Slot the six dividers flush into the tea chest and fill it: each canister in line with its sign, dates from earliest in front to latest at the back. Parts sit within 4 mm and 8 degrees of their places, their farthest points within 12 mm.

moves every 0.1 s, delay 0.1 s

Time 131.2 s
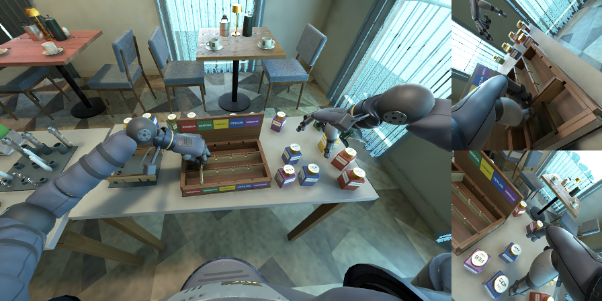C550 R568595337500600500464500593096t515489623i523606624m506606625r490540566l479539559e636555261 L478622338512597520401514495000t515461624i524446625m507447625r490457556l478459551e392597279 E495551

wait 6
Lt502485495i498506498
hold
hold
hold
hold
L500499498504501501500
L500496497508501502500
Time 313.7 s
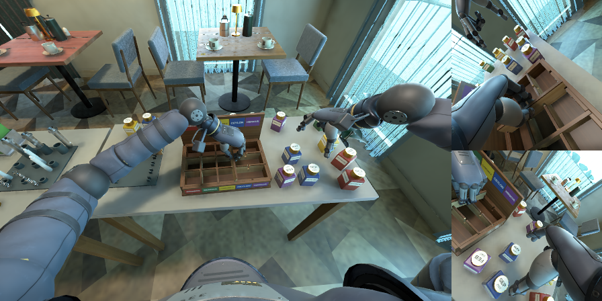C550 R568595337500600500464500593096t515489623i523606624m506606625r490540566l479539559e636555261 L507620341504600504400504500000t515462624i524445625m506448625r490457556l478458551e417591300 E495551

hold
hold
hold
hold
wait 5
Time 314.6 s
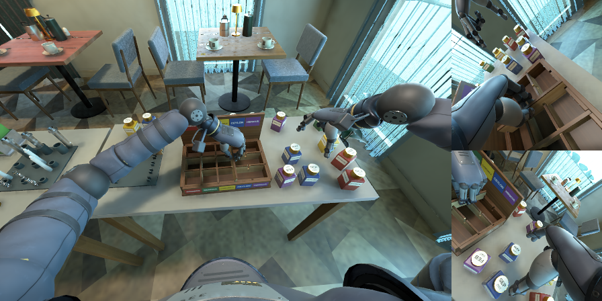C550 R568595337500600500464500593096t515489623i523606624m506606625r490540566l479539559e636555261 L507620341504600504400504500000t515462624i524445625m506448625r490457556l478458551e417591300 E495551

hold
L499500501497499500500t502474489i497513495m499515491l501500501
L498498502494499499500t504461478i495520490m498522486r499500501
L497499502494500496500t505459476i495521489m498523485r499500500
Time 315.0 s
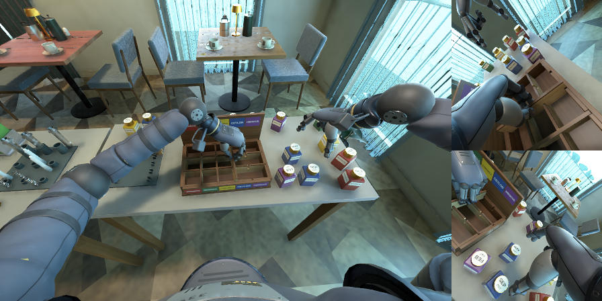C550 R568595337500600500464500593096t515489623i523606624m506606625r490540566l479539559e636555261 L507620341505600499400505499000t515461624i524446625m506448625r490457556l478458551e418591300 E495551

L496500501496500494500
L498502500498500498500i494520490r500500499
L501503500498500505500l500500499
L504503500498501509500
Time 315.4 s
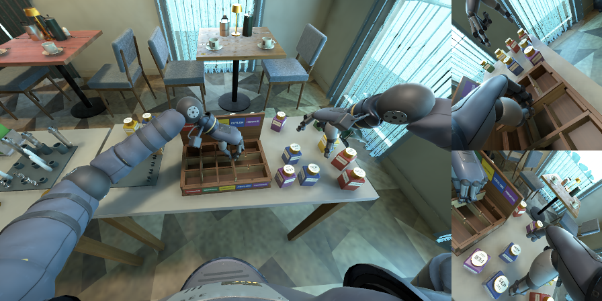C550 R568595337500600500464500593096t515489623i523606624m506606625r490540566l479539559e636555261 L507620342508600495400508499000t516461624i524446625m506448624r490457556l478458551e418592300 E495551

L504503501499501508500e509489509
L501503500500500501500
L497503499500499495500
L496503499500500495500
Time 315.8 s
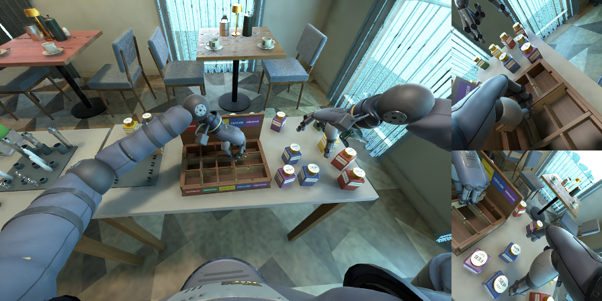C550 R568595337500600500464500593096t515489623i523606624m506606625r490540566l479539559e636555261 L507621342502600495400502499000t516461624i525447625m506449624r490457556l478458551e420589302 E495551

hold
L499502500500500500500
hold
hold
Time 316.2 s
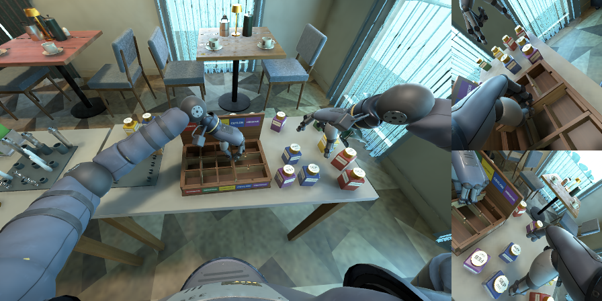C550 R568595337500600500464500593096t515489623i523606624m506606625r490540566l479539559e636555261 L507621342505600495400505499000t516461624i525447625m506449624r490457556l478458551e419591301 E495551

hold
hold
hold
hold
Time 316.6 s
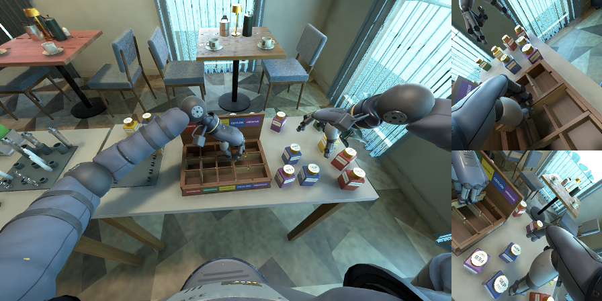C550 R568595337500600500464500593096t515489623i523606624m506606625r490540566l479539559e636555261 L507621342505600495400505499000t516461624i525447625m506449624r490457556l478458551e419591301 E495551

hold
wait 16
L497502500500500493500
L495502500501500488500
L497502500500500497500
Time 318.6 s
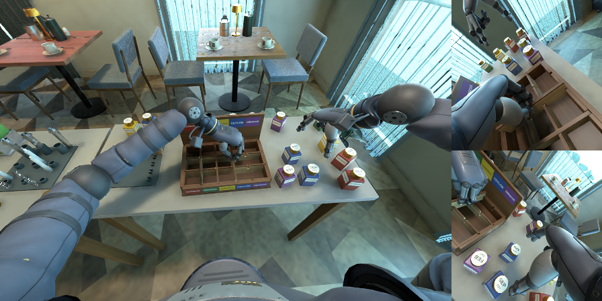C550 R568595337500600500464500593096t515489623i523606624m506605625r490540566l479539559e636555261 L506621341513599495401513499000t516461624i525447625m506448624r490457556l478458551e416594298 E495551

L502503501499500509500i494521489m498521486
L506503501498500515500
L506503500498500514500
L502503500500500503500
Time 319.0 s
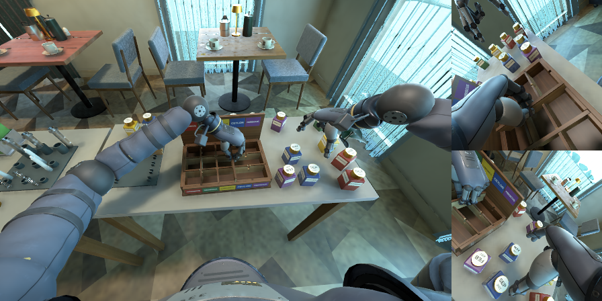C550 R568595337500600500464500593096t515489623i523606624m506606625r490540566l479539559e636555261 L507621342499600494400499499000t515462624i523447625m506449624r490457556l478458551e420590302 E495551

L497503500501500491500
L494503500501499485500
L493504500501499486500
L498503501501500497500
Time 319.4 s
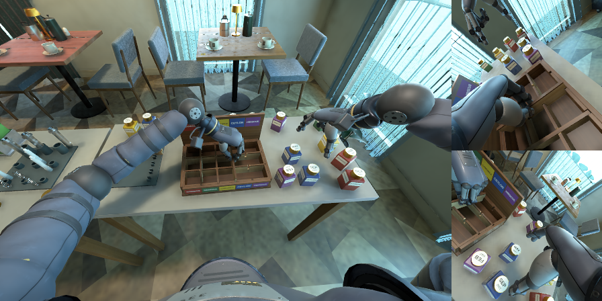C550 R568595337500600500464500593096t515489623i523606624m506606625r490540566l479539559e636555261 L507622341513599495401513499000t515461624i523446625m506448625r490457556l478458551e417594298 E495551

L502503501499500509500i496522488
L505503501498500515500
L505503501499500514500
L501503500500500503500
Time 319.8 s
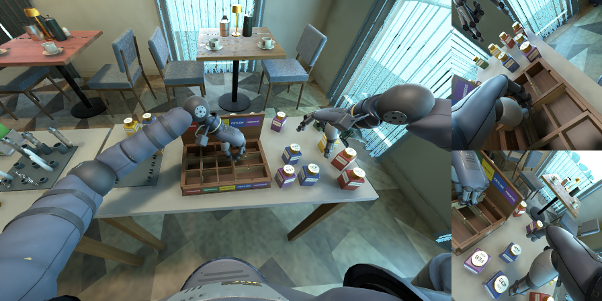C550 R568595337500600500464500593096t515489623i523606624m506605625r490540566l479539559e636555261 L507622342496600494400496499000t515461624i522447625m506449624r490457556l478458551e422589303 E495551

L497503500501500491500
L494504500501499485500
L494504501501499487500
L497504501500500497500e495501497
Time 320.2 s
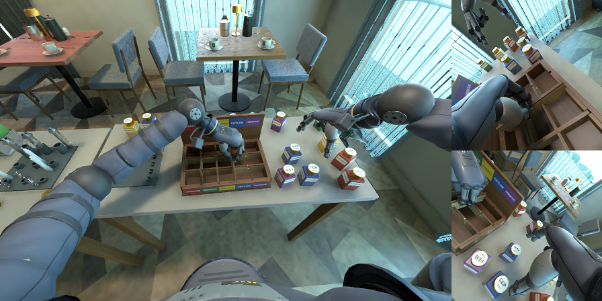C550 R568595337500600500464500593096t515489623i523606624m506606625r490540566l479539559e636555261 L507622342512599495401512499000t515461624i523446625m506448624r490457556l478458551e417594299 E495551

L501504501499500507500
L502505501499500507500
hold
L500504500500500501500
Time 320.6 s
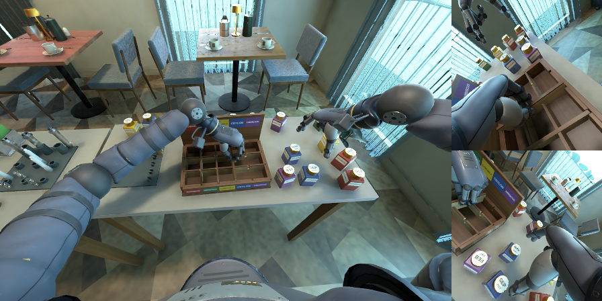C550 R568595337500600500464500593096t515489623i523606624m506605625r490540566l479539559e636555261 L507623342505600495400505499000t515461624i522447625m506448624r490457556l478458551e419591301 E495551

hold
hold
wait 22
L500502499501500500500
L499501499503500499500
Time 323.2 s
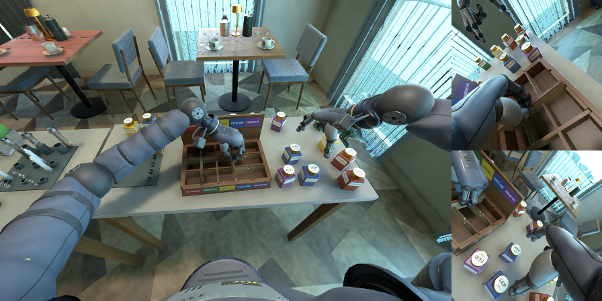C550 R568595337500600500464500593096t515489623i523606624m506606625r490540566l479539559e636555261 L507623342505600495400505499000t515461624i522447625m506448624r490457556l478458551e419591301 E495551

L497501499504500493500t504459476i496520489
L495502499503500488500
L498502499501500497500
L503502500499500510500i495519490
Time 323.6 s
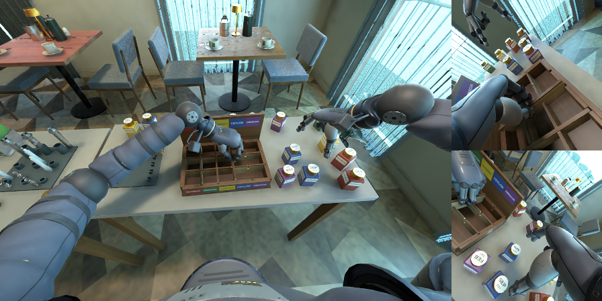C550 R568595337500600500464500593096t515489623i523606624m506606625r490540566l479539559e636555261 L506623342515599499401515499000t515461624i524446625m506448625r490457556l478458551e416594298 E495551

L506502500499500516500
L506502500499500515500
L502502499500500503500
L497502499502500490500
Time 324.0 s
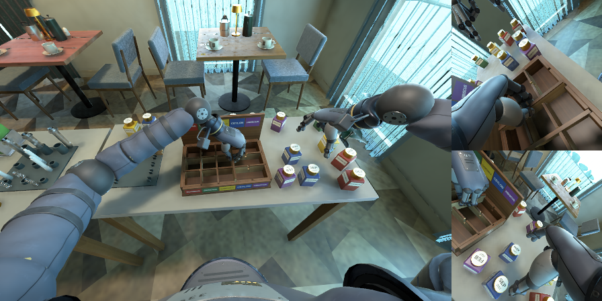C550 R568595337500600500464500593096t515489623i523606624m506606625r490540566l479539559e636555261 L507623342495600497400495499000t515462624i524447624m506449624r490457556l478458551e420589303 E495551

L494502499502500484500i495517491
L494502499502501486500
L499502499501501497500
L503502500499500509500i495519490
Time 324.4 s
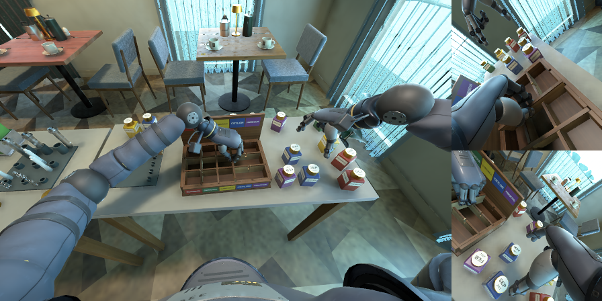C550 R568595337500600500464500593096t515489623i523606624m506605625r490540566l479539559e636555261 L506623342514599500401514500000t515461624i524446625m506448625r490457556l478458551e416594298 E495551

L505502500499499514500
L505502499499499513500
L501502499500500503500
L498502499501500493500
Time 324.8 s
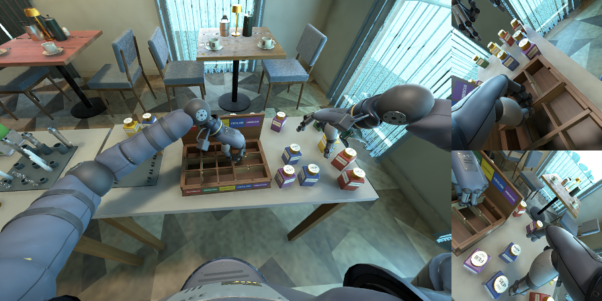C550 R568595337500600500464500593096t515489623i523606624m506606625r490540566l479539559e636555261 L507623342496600498400496499000t515462624i524447624m506449624r490457556l478458551e420590302 E495551

L497502499501500492500i495518491
hold
hold
Li496520489
